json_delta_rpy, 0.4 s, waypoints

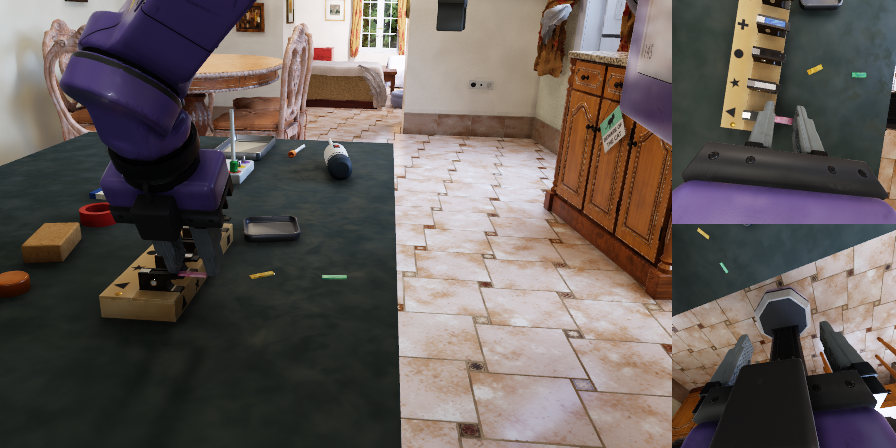R 353 -63 281, 0 0 -100, 0 -100 0, 94. L 571 210 58, 6 -49 -87, -99 -13 0, 27. Camera 318 694 284, 21 -92 -34, -97 -23 2

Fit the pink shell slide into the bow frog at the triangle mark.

{"right": {"position": {"x": 0.0, "y": 0.3, "z": -0.1}}, "left": {"position": {"x": 3.8, "y": 1.1, "z": 0.0}, "rotation": {"roll": 0.0, "pitch": 0.0, "yaw": 0.6}, "grip": 0.27}}
